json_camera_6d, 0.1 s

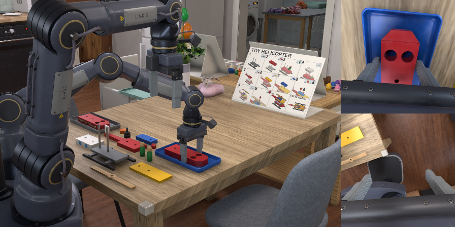R -16 -42 1172, 0 95 32, 50 28 -82, 110. L 77 154 1639, 0 95 32, -71 23 -67, 73. Base. Camera 693, 0 -95 -32
{"right": {"position": [-0.016, -0.042, 1.172], "rotation": [0.867, -0.159, 0.473, 0.498, 0.277, -0.821], "gripper": 0.110}, "left": {"position": [0.077, 0.154, 1.639], "rotation": [0.707, 0.231, -0.668, -0.707, 0.228, -0.670], "gripper": 0.073}, "base": [0.000, 0.000, 0.000]}

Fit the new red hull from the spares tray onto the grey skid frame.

{"right": {"position": [-0.016, -0.042, 1.172], "rotation": [0.867, -0.159, 0.472, 0.498, 0.277, -0.822], "gripper": 0.110}, "left": {"position": [0.077, 0.154, 1.639], "rotation": [0.713, 0.229, -0.662, -0.701, 0.229, -0.676], "gripper": 0.053}, "base": [0.000, 0.000, 0.000]}
